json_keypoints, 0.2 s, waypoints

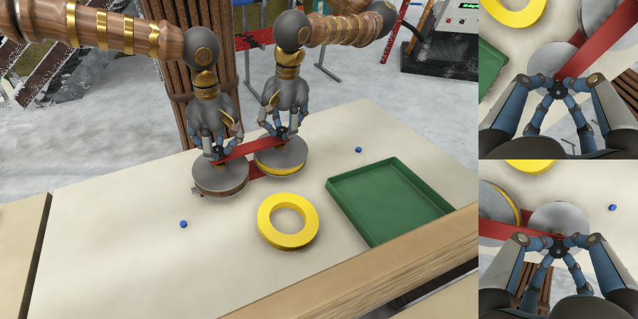R 530 -101 154, 0 0 -100, -52 -85 0, 34, tips 0 -27 178, 27 0 177, 1 26 178, -27 0 177. L 532 108 153, 0 0 -100, -8 -100 0, 34, tips 0 27 178, 26 0 178, 0 -27 178, -27 0 178. Base. Camera 1024 -192 627, -66 21 -73, 36 93 -6
{"right": {"points": [530.7, -101.0, 273.7, 544.5, -78.2, 153.6, 516.1, -124.4, 153.8], "thumb": [0.0, -27.4, 177.5], "index": [27.4, -0.1, 177.4], "middle": [0.8, 26.4, 178.1], "ring": [-26.5, 0.4, 177.4]}, "left": {"points": [532.1, 107.9, 272.9, 529.4, 81.5, 152.8, 533.7, 135.4, 153.0], "thumb": [0.0, 26.8, 177.9], "index": [26.3, 0.2, 178.0], "middle": [-0.2, -26.8, 178.2], "ring": [-27.5, 0.3, 177.8]}, "base": [0.0, 0.0, 0.000]}

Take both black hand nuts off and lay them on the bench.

{"right": {"points": [530.8, -101.1, 277.0, 540.9, -84.5, 156.9, 520.0, -118.3, 157.0], "thumb": [0.0, -17.9, 172.8], "index": [13.5, -0.3, 170.6], "middle": [0.1, 11.5, 171.1], "ring": [-13.5, -0.6, 171.4]}, "left": {"points": [532.4, 107.8, 276.1, 530.1, 88.7, 156.1, 533.3, 128.1, 156.2], "thumb": [0.0, 20.8, 174.9], "index": [17.3, -0.9, 174.0], "middle": [-0.2, -15.8, 173.2], "ring": [-18.4, 0.3, 173.7]}}
